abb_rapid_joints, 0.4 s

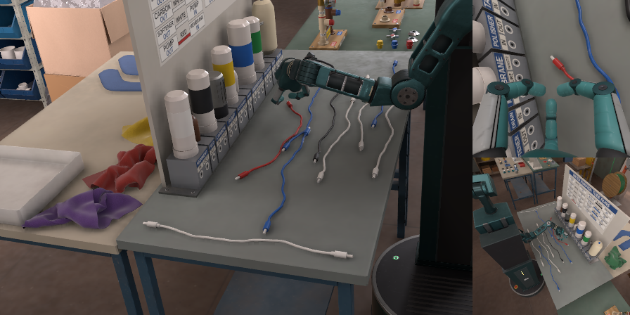R joints 83 22 88 -65 -66 -118, -18 -537 62, -46 -38 -80, 63 50 -59, 21, tips 0 -19 137, 16 9 136, -16 9 136. Torso joints 660. Base. Camera 1620 -40 850, -80 -33 -50, -32 94 -12
MoveAbsJ [82.8,21.8,87.9,-64.6,-66.2,-118.3], vmax, fine, tool0;
g_MoveTo 20.9;
Set_thumb [0.0,-18.9,136.5];
Set_index [16.4,9.4,136.1];
Set_middle [-16.0,9.3,136.5];
Set_torso [660.0];
Set_base [0.0,0.0,0.0];

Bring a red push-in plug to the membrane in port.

MoveAbsJ [82.6,22.5,87.6,-63.9,-68.2,-119.4], vmax, fine, tool0;
g_MoveTo 21.3;
Set_thumb [0.0,-19.0,136.6];
Set_index [16.7,9.7,136.6];
Set_middle [-16.2,9.5,136.6];
